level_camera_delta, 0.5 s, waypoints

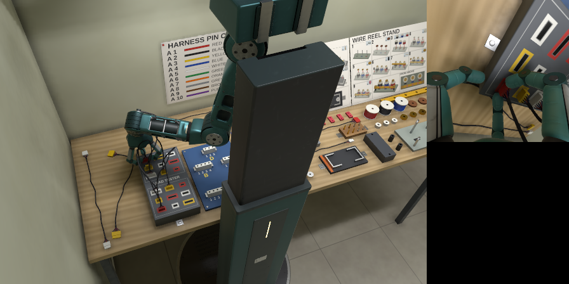R -239 1105 892, 9 99 -12, 33 -14 -93, 34, tips 0 -32 138, 19 11 132, -18 10 131. Base. Camera 1924, 1 75 67, 100 -2 0

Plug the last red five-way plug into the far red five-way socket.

R500500500500500500482t500505499i489493493m507496499 B500500500
